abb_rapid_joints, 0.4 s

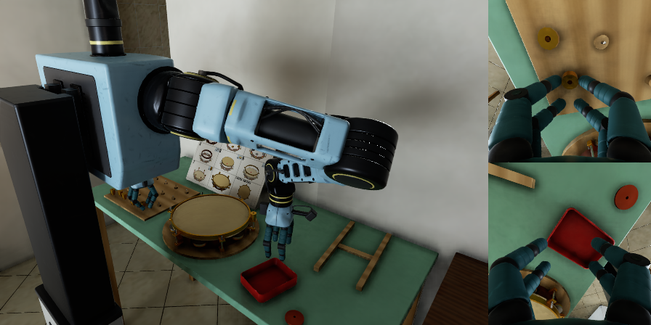R joints 69 67 -108 125 -121 65 43, 323 -242 113, 0 0 -100, -92 -39 0, 56, tips 19 -36 131, 19 36 131, -19 35 131, -19 -36 131. L joints 23 80 -76 115 -128 49 36, 274 352 33, 0 -1 -100, 98 -20 1, 21, tips 19 19 131, 19 -18 131, -19 -13 131, -19 14 131. Torso joints 861. Base. Camera -268 -658 651, 68 62 -38, 67 -74 0
T_ROB_R: MoveAbsJ [68.6,67.2,-107.9,124.8,-120.5,65.5,42.8], vmax, fine, tool0;
T_ROB_R: g_MoveTo 55.6;
T_ROB_R: Set_thumb [18.6,-36.1,130.7];
T_ROB_R: Set_index [18.6,35.7,131.0];
T_ROB_R: Set_middle [-18.6,35.5,130.8];
T_ROB_R: Set_ring [-18.6,-35.8,131.1];
T_ROB_L: MoveAbsJ [23.4,80.1,-76.2,114.7,-128.1,49.4,36.1], vmax, fine, tool0;
T_ROB_L: g_MoveTo 20.9;
T_ROB_L: Set_thumb [18.7,19.0,130.6];
T_ROB_L: Set_index [18.6,-18.1,131.0];
T_ROB_L: Set_middle [-18.6,-12.9,130.9];
T_ROB_L: Set_ring [-18.6,14.0,131.1];
Set_torso [861.0];
Set_base [0.0,0.0,0.0];

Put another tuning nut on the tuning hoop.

T_ROB_R: g_MoveTo 55.5;
T_ROB_R: Set_thumb [18.6,-36.3,130.7];
T_ROB_R: Set_index [18.6,35.6,131.0];
T_ROB_R: Set_middle [-18.6,35.6,130.9];
T_ROB_R: Set_ring [-18.6,-35.9,131.1];
T_ROB_L: MoveAbsJ [24.0,82.0,-75.6,117.1,-127.1,50.3,36.1], vmax, fine, tool0;
T_ROB_L: g_MoveTo 0.2;
T_ROB_L: Set_thumb [18.7,6.8,126.0];
T_ROB_L: Set_index [18.6,1.9,123.1];
T_ROB_L: Set_middle [-18.6,5.2,122.6];
T_ROB_L: Set_ring [-18.6,-3.9,123.0];
Set_base [0.1,-0.2,0.0];
